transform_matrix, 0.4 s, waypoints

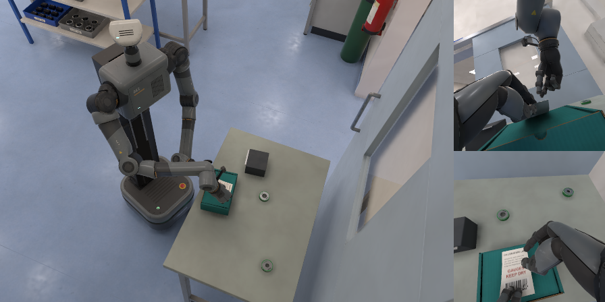R 622 -6 134, -38 47 -80, 89 -4 -45, 4, tips 17 32 123, 25 61 125, 6 44 75, -13 41 67. L 537 0 112, 89 4 -45, -41 -32 -85, 0, tips 17 -35 123, 23 -47 124, 6 -49 124, -14 -43 56. Base. Camera 1119 -667 1712, -34 44 -83, 75 66 5
right matrix: 0.245 0.890 -0.384 0.622 0.883 -0.041 0.468 -0.006 0.401 -0.453 -0.796 0.134; gripper: 0.004; thumb: 0.017 0.032 0.123; index: 0.025 0.061 0.125; middle: 0.006 0.044 0.075; ring: -0.013 0.041 0.067
left matrix: 0.172 -0.415 0.894 0.537 -0.948 -0.317 0.035 0.000 0.268 -0.853 -0.447 0.112; gripper: 0.000; thumb: 0.017 -0.035 0.123; index: 0.023 -0.047 0.124; middle: 0.006 -0.049 0.124; ring: -0.014 -0.043 0.056
base: 0.000 0.000 0.000

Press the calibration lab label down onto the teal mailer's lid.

right matrix: 0.244 0.890 -0.385 0.599 0.883 -0.041 0.467 0.020 0.400 -0.454 -0.796 0.104; gripper: 0.005; index: 0.025 0.062 0.125; ring: -0.013 0.040 0.067
left matrix: 0.175 -0.423 0.889 0.534 -0.949 -0.314 0.038 -0.003 0.263 -0.850 -0.456 0.104; thumb: 0.018 -0.044 0.121; index: 0.023 -0.041 0.121; middle: 0.006 -0.045 0.122; ring: -0.013 -0.043 0.056
base: 0.000 0.000 0.001
